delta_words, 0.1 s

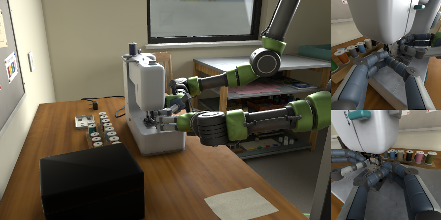R -41 332 894, -69 15 -71, -71 0 70, 0, tips 0 0 142, 12 2 145, -12 2 145. L -18 330 817, -80 21 56, 59 10 80, 0, tips 0 4 144, 12 -3 146, -12 -3 145. Base. Camera 433, 0 34 94, 100 0 0

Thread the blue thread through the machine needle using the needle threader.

R left 1 near 6 tipaway 0 open 1t500518488i500484491m500485492 L left 4 near 5 cw 1t500495498i500504498m500504498 B500500500
